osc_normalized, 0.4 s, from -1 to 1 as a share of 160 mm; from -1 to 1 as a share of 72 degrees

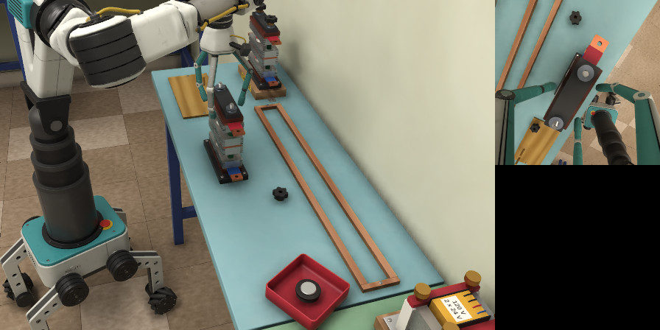R 302 -409 176, 0 -1 -100, -94 34 0, 85, tips 0 -53 199, 40 24 199, -41 24 199. Camera -305 -1292 828, 49 62 -61, 80 -60 4

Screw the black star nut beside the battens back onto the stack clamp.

[0.003, -0.027, 0.222, 0.000, 0.000, 0.000, -0.06, 0.000, -0.011, 0.002, 0.031, 0.020, 0.002, -0.028, 0.014, 0.003]
